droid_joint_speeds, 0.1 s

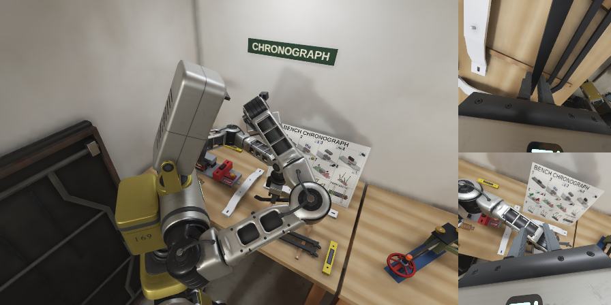R joints 110 4 -67 95 -99 86 22, 397 137 425, 47 45 -76, 87 -37 32, 33. L joints 76 29 -83 97 79 -94 30, 435 98 99, -3 3 -100, -61 -79 -1, 13. Torso joints 432. Base. Camera 63 -502 886, 22 76 -61, 96 -28 -1

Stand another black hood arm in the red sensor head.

[-0.01, 0.00, -0.01, 0.01, -0.01, -0.01, 0.01, 0.70, -0.16, 1.02, 0.32, 0.71, -0.46, 0.86, 0.42, 1.00, 0.006, 0.000, 0.000, 0.00]
